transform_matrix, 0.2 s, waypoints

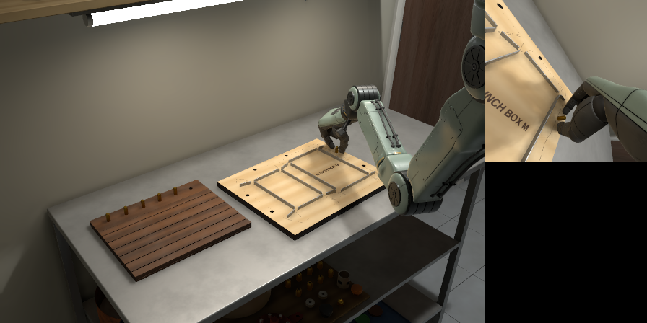R 679 -265 40, 3 -34 -94, 100 8 0, 9, tips 19 36 148, 21 76 150, 8 52 85, -14 50 74. Camera -299 771 798, 71 -49 -50, -57 -82 -1
matrix: -0.078 0.997 0.027 0.679 0.936 0.082 -0.343 -0.265 -0.344 -0.001 -0.939 0.040; gripper: 0.009; thumb: 0.019 0.036 0.148; index: 0.021 0.076 0.150; middle: 0.008 0.052 0.085; ring: -0.014 0.050 0.074

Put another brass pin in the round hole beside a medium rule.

matrix: -0.077 0.997 0.028 0.679 0.936 0.082 -0.343 -0.263 -0.344 0.000 -0.939 0.056; gripper: 0.015; thumb: 0.019 0.031 0.149; index: 0.020 0.081 0.150; middle: 0.008 0.052 0.088; ring: -0.014 0.049 0.079
